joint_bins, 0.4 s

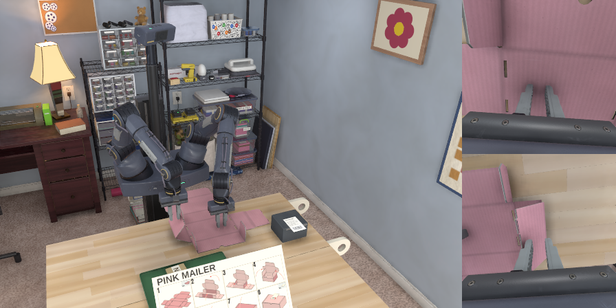R joints -22 47 -8 81 -16 59 28, 534 -80 103, 0 0 -100, -5 -100 0, 20. L joints -6 55 4 82 -30 51 26, 548 127 15, 0 0 -100, -5 -100 0, 20. Torso joints 591. Base. Camera 1902 -429 1120, -81 36 -46, 40 92 1

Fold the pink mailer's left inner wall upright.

120 141 130 118 129 128 138 47 128 128 128 128 128 128 128 47 128 128 128 128
